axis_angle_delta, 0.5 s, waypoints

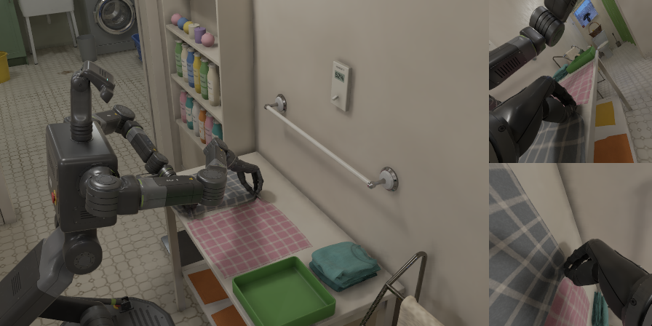R 623 -15 772, 6 -52 -85, 99 11 0, 0, tips 15 43 123, 22 57 126, 4 54 125, -12 49 122, -28 51 109. L 359 -10 771, 16 -51 -84, -27 80 -54, 0, tips 12 -47 121, 18 -54 125, 4 -54 125, -13 -49 122, -27 -51 109. Base. Camera -90 -1461 1841, 37 78 -50, 90 -44 -2

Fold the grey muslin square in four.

right position: 1.9 -0.9 3.3; rotation: 0.98 0.11 0.15 10.8; thumb: 0.1 1.0 -0.4; index: -0.1 -1.1 -0.4; middle: 0.0 -0.3 -0.2; ring: 0.0 0.1 0.0; little: 0.0 0.0 0.0
left position: 1.8 -1.5 3.3; rotation: 0.96 0.28 -0.01 9.1; thumb: 0.7 -2.0 -1.0; index: 0.2 1.6 -0.8; middle: 0.1 0.8 -0.4; ring: 0.0 -0.1 0.0; little: 0.0 0.0 0.0
base: 0.0 0.0 0.0
